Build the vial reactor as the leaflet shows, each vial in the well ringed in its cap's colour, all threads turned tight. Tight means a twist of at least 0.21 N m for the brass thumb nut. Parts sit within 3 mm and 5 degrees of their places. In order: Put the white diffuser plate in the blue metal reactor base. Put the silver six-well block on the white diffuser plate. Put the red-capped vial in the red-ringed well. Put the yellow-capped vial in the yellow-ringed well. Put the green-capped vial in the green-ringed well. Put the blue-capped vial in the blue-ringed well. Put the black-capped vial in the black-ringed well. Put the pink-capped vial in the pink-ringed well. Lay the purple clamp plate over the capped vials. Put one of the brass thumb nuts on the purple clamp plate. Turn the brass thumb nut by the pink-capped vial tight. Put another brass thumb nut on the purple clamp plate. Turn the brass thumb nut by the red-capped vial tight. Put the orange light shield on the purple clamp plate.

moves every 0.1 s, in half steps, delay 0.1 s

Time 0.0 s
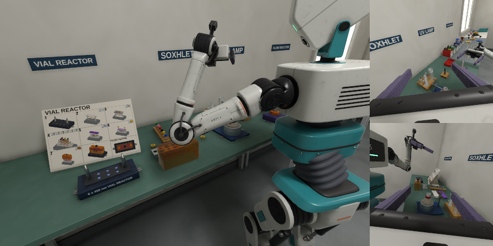C524 R626561507404507472472497596128e722586465 L538517465533529590594497466128e494567386

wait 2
L501502502499500498500
L499502504497500497500
L498504505496500495500e500500506
L498504507495502491500e500504513
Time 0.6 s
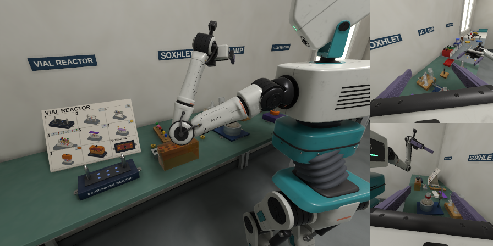C524 R626561507404507472472498596128e722586465 L538517465534530589594495466128e494566386

L500506511494502489500
L498508513491502488500e501504515
L499510515489502487500e499504522
L500512517488502485500e500504519
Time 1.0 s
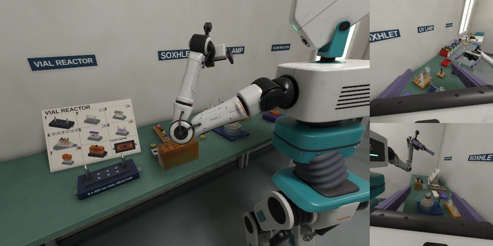C524 R626561507404507472472497596128e722586465 L538518468538532587592485465128e494567389

L500516519486500484500e501504521
L502516523485502482500e501502527
L505518526482502481500e501502532
L508520527481502482500e501500532
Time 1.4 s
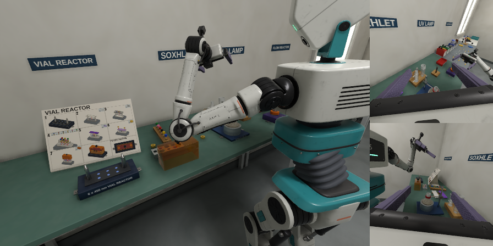C524 R626561507404507472472498596128e722586465 L538522473544536582589469466128e494568394

L510522528479502482500e502498529
L512526532476502481500e503498533
L514528533474502482500e503496537
L519530534473502484500e502492540
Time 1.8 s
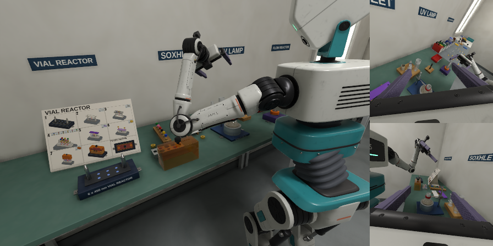C524 R626561507404507472472497596128e722586465 L540527479551543574582451472128e494567401

L521532535469502486500e502490542
L523536534467502486500e505488543
L525538534466500489500e505484543
L527540533465498491500e505480543
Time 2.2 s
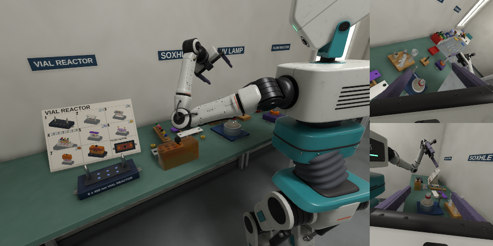C524 R626561507404507472472497596128e722586465 L545535487558554562576437484128e495565410

L529542532464496496500
L528544530465496498500
L525546527464494500500e508472540
L522546526462492505500e508468540
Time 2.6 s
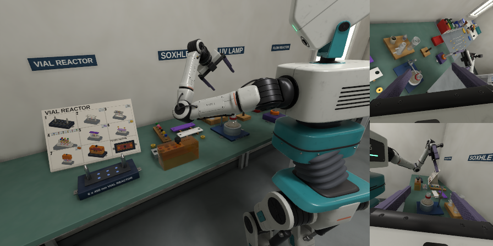C524 R626561507404507472472498596128e722587465 L552545494558567546574433505128e497561420

L517548524463488509500e507462538
L512548521464486511500e508462535
L504548518465484515500e510460535
L497546516466482519500e512458534
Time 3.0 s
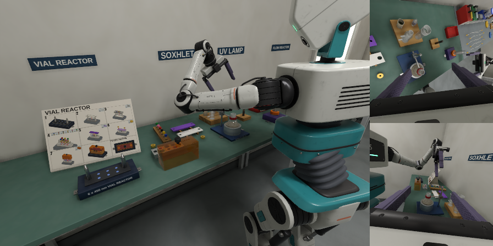C524 R626561507404507472472498596128e722586465 L555555499549582529577443530128e498553429

L488544513467478520500e510452528
L478540510468476524500e511450526
L469534507472472527500e510448522
Re500504500 L460530506474470528500e511448519
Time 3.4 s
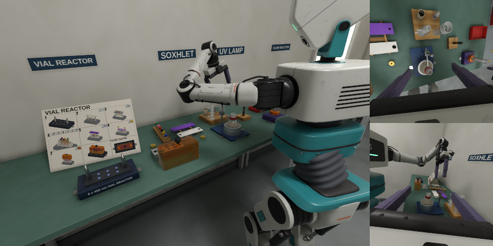C524 R626561507404507472472497596128e722586465 L551564502530594513577468555128e501542436

L450524503477468530500e512452515
L444516503479466531500e512446510
L444512499482464532500e514448510
L445508496484460533500e517454511
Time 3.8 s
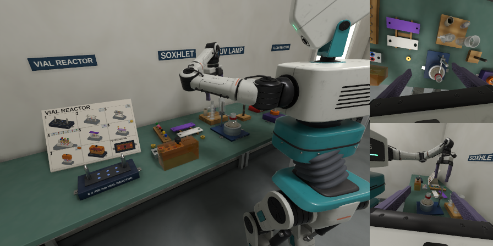C524 R626561507404507472472498596128e722586465 L540569502506600500564496577128e504531440

L447504494487458534500e518454508
L443500491491456535500e517456507
L443494489495456534500e517458507
L441488489497456533500e516460503
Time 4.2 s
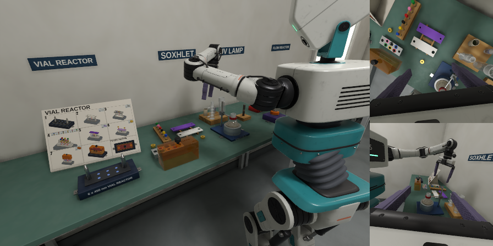C524 R626561507404507472472498596128e722587465 L528570501482598489533517593128e508521442

L443482489499458532500e518460502
L445478488501460532500e517464500
L448478487503462531500e515470499
L452478485505464530500e515470499
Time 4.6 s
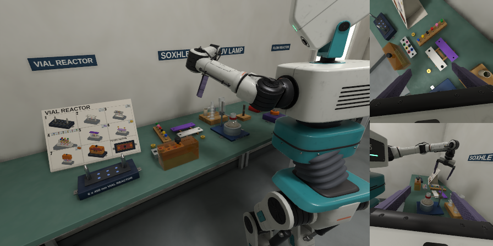C524 R626561507404507472472498596128e722587465 L515566498464591480497521598128e512512442

L459478487506466530500e515472499
L464478488508468527500e515476499
L466478487508472523500e512478498
L471478489507476521500e510482498
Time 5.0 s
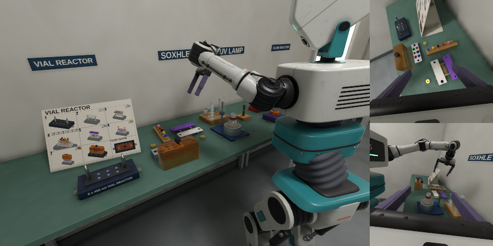C524 R626561507404507472472498596128e722587465 L506561495452583473468512594128e515506442

L475480490507478519500e511484500
L480484490505482515500e508486499
L485488493504488511500e506490498
L488490496503492508500e504492499
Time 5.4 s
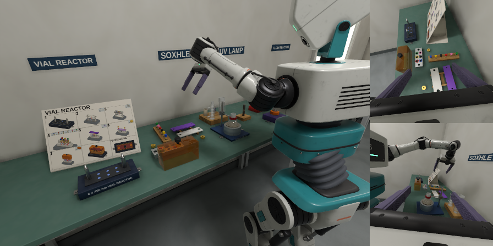C524 R626561507404507472472498596128e722587465 L501557493446578469453502588128e517502442

L492494496501494504500
L497498499501498502500
hold
hold
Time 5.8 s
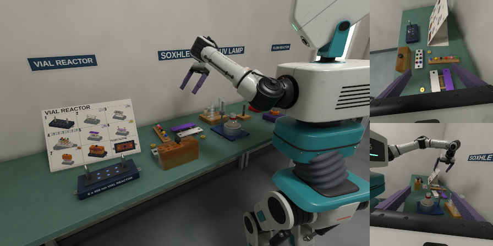C524 R626561507404507472472498596128e722586465 L499556492444577468450500587128e517501441

L500526500500500500460
L500554500500500500460
L500582500500500500460
L500600500
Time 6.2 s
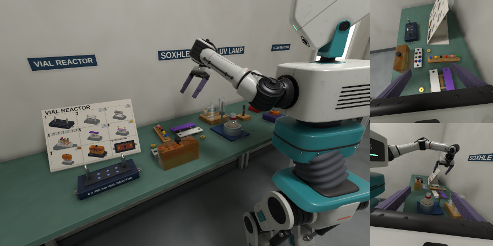C524 R626561507404507472472498596128e722586465 L499564492444577468450500587128e516504442

L500610500500500500460
L500610500500500500465
L500610500
L500608500e503544520
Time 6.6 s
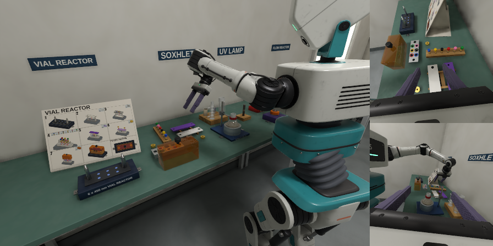C524 R626561507404507472472498596128e722586465 L499588492444576468450500587070e514513446

L502606499
L503598501
L500578500499502498500
L498554501
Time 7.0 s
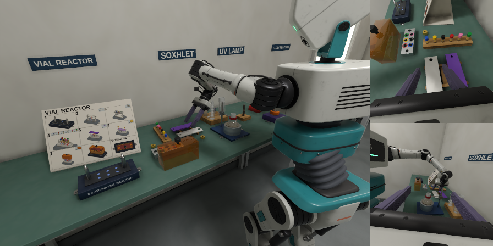C524 R626561507404507472472498596128e722587465 L500610492444576467450500587070e515524450

L500526500
hold
L500500500
hold
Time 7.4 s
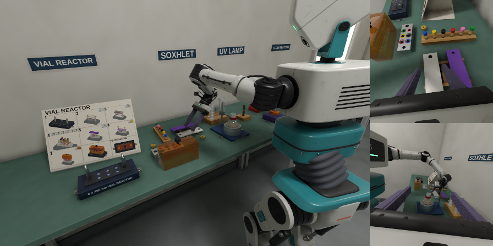C524 R626561507404507472472497596128e722587465 L500615492444576468450501587070e516528452

L500502500
L500508500
L501516502
L501522502
L500522500502500499460
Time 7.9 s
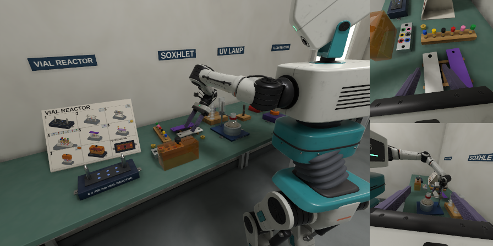C524 R626561507404507472472498596128e722587465 L500617492444577468450501587070e516529452

L500516500502500499460e496518499
L500510500500500500460e496520499
L500504500500500500460
L499502498500500500490
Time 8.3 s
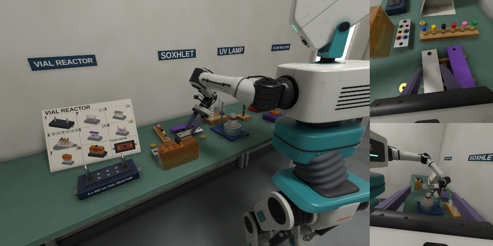C524 R626561507404507472472498596128e722587465 L500621493444577468450500587055e516533452

L499502498500500500490
L500502500500500500490
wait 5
L496480495
L488458485
